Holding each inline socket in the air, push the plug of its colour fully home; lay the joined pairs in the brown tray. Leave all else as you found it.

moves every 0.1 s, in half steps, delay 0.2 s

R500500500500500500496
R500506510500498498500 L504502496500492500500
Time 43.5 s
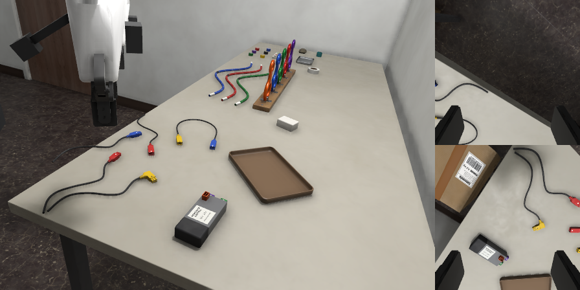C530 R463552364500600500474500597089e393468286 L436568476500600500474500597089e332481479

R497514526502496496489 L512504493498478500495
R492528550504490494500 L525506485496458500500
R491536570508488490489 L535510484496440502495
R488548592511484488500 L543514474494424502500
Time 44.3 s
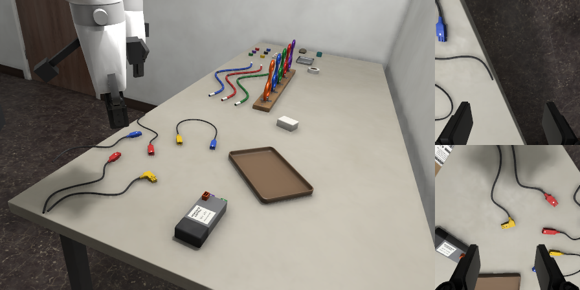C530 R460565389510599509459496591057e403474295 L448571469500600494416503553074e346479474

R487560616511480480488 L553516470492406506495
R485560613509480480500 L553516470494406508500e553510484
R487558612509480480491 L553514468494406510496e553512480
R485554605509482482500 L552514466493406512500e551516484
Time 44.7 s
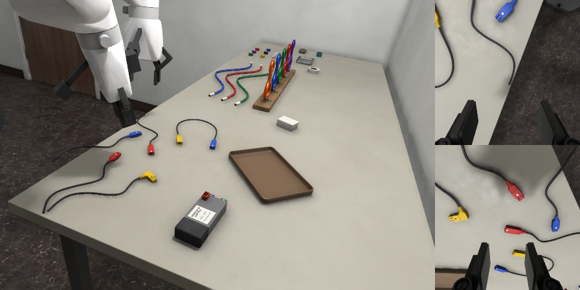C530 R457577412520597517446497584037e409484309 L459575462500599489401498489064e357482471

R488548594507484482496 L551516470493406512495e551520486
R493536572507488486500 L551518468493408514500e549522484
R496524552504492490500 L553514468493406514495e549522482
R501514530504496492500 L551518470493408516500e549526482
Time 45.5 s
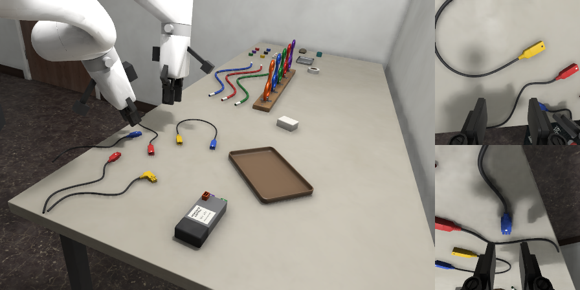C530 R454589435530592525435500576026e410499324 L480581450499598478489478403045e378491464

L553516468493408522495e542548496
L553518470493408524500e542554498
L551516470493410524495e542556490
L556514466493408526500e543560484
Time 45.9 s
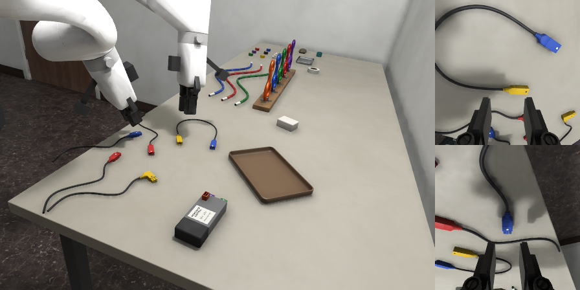C530 R454589435530592525435500576026e410499324 L491585444499596473553478418036e387501462

L553516468495410528497e543562474
L549516472495418526500e541564472
L541514474495428524500e535560468
L533510481495442520500
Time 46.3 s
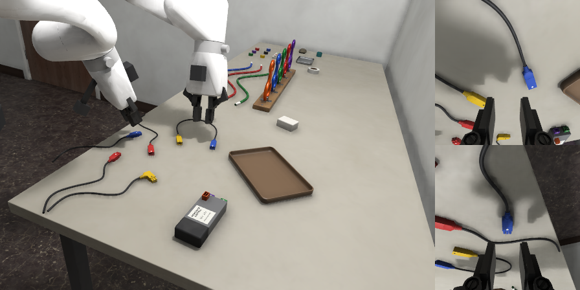C530 R454589435530592525435500576026e410499324 L502588437499595468594490467028e396514457

L525506487497458514500
L514506491498476508500
hold
L502500500500498500500
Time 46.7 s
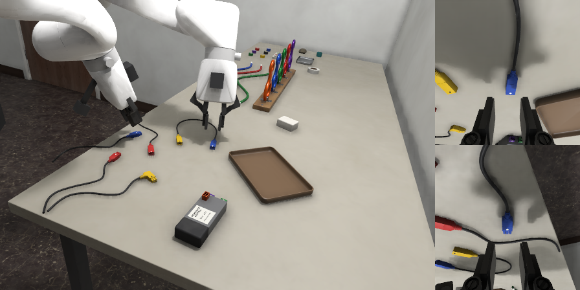C530 R454589435530592525435500576026e410499324 L507589434500594466600500498028e401522452

hold
hold
R500514500500500500497 L502514502500500500497
R500530500500500500496 L502530502
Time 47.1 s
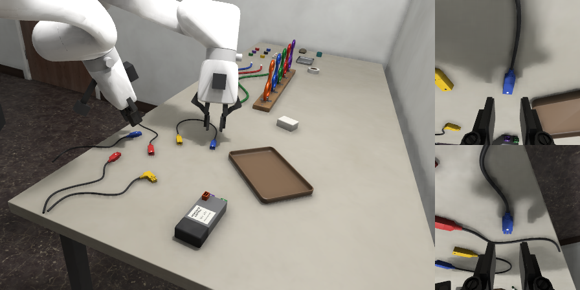C530 R454589435530592525435500576026e410499324 L507589433500594466600500499028e401522452

R502542500 L502542500500498500500
R502536500 L502536500500498500500
R502526502 L502528502
R498526500 L502524502
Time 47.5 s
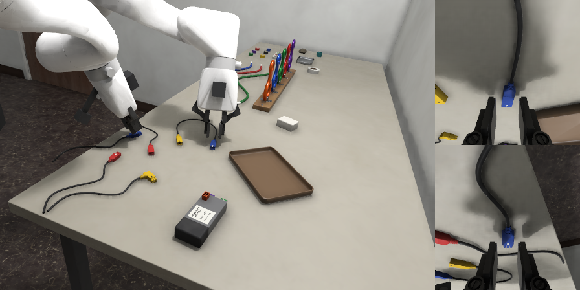C530 R455596435530592525435500576022e411502326 L508596434500594466600500500025e402525452

L500516498
R502504500500502500478 L500506500500500500475
hold
R500502500500500500500 L498502500
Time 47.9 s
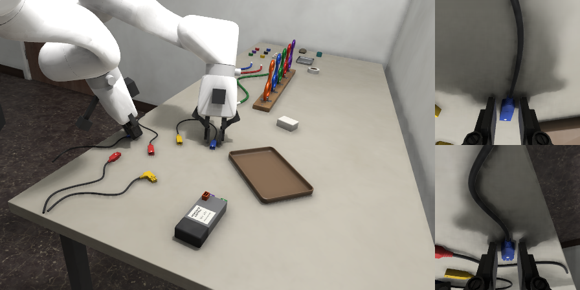C530 R455599435530592525436500577020e411503327 L508599434500594466600500500022e402527452

hold
hold
hold
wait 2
R500498500 L500500500
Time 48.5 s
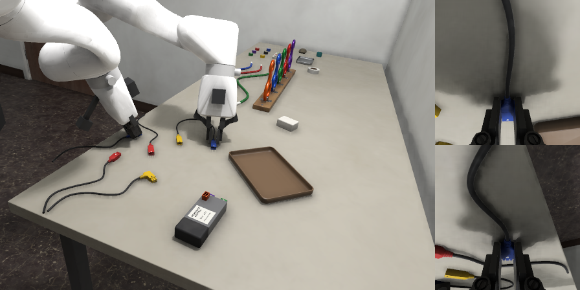C530 R455599435530592525436500577013e411503327 L508599434500594466600500500013e402527452

R500484500 L500486500
R500470500 L500470500
R500460500 L502458500
R500466498 L500462502500502500500
R512478493500496500500 L486478505502514500500
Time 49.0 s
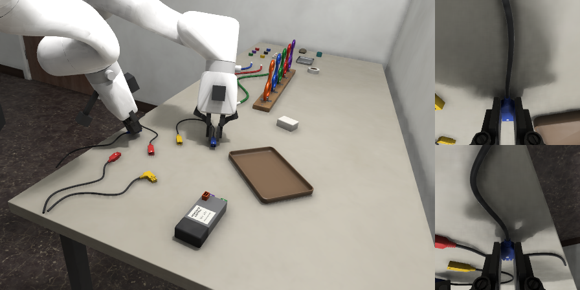C530 R455594435530592525436500576013e411501325 L508594434500594466600500501013e401525452

R529486483500492500500 L471482513502530500500
R549490472500486500500 L453480528502552500500
R560486467500480500500 L436484533500566502500
R570484459500474500500 L433482529500568502500
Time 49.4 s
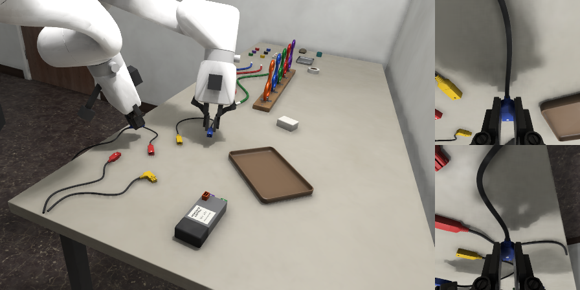C530 R460590432529592527432500573013e413499322 L503590437494594468598500480013e400522453

R576484455502474500500 L439480517498560502500
R574486467502478500500 L452490496498538502500e481464513
R557490486502484500500 L465498482
R534496509 L481498481
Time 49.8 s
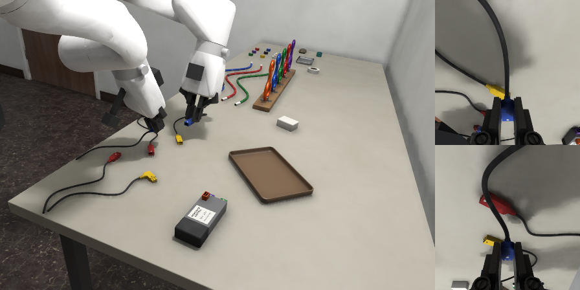C530 R475587423525592532420500560013e421498314 L491587440481594472583500444013e397515458

R525498517500498500500
R513500517 L500498500
hold
L500502498
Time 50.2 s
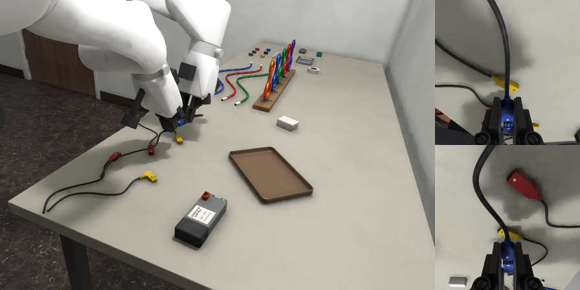C530 R480587426523592533418500557013e424503315 L488586438481594472582500443013e395512459

hold
hold
L498500498498502500500
L496500494496502498500
L496502494
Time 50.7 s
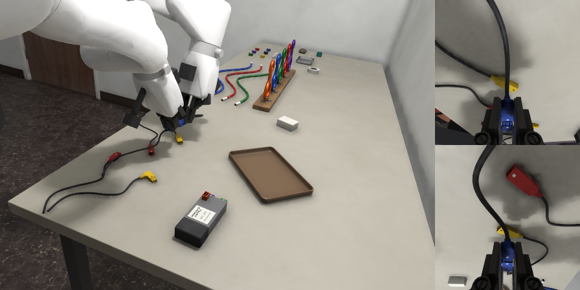C530 R480587426523592533418500557013e424503315 L488587438481594472582500443013e395512459

L498500496
R502498500 L498498496
L498500496
R502496502 L496500494
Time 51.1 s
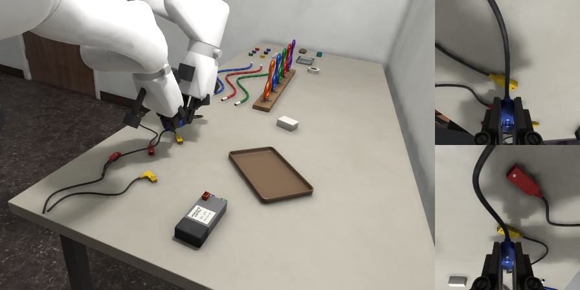C530 R480587426523592533418500557013e424503315 L488587437481594471582498442013e394511460

L494502492498502502500
R502494504502500498500 L494502490
R504494504 L495504488498502502500
hold
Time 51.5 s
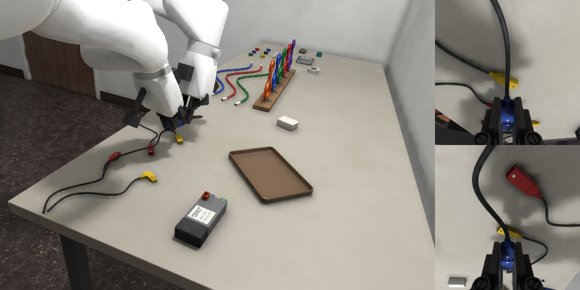C530 R480587426523592533418500557013e424503315 L487587436481594470582498442013e394511460

hold
L496502490
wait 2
R506492506 L495502484498502502500
R506492506504500498500 L493504480
R506490508 L489504475
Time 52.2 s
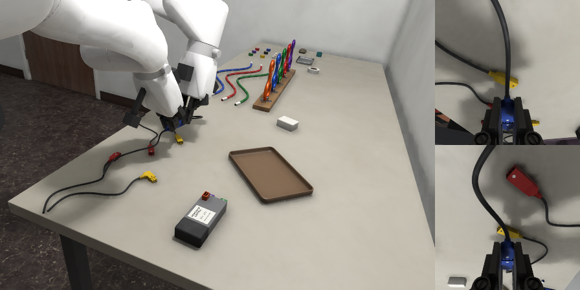C530 R480587426523592532418500557013e424503315 L487587436481594470582498442013e394510460

R508488508504500496500 L487502473496504504500
R509484512 L487502469
R511484513506500496500 L488504465494504506500
R513484513 L486506459
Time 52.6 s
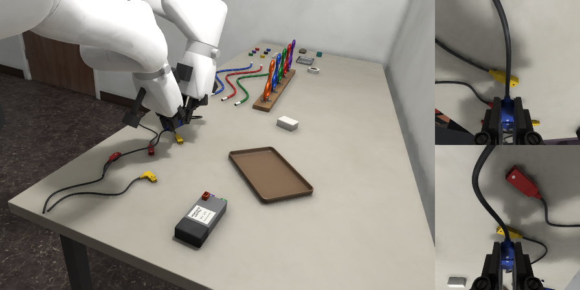C530 R480586426523592532418500557013e424503315 L487586436481594471582498442013e393510460

R513482515508500494500 L484508455494506506500
R513480517 L484506455
L484506459494506506500
hold
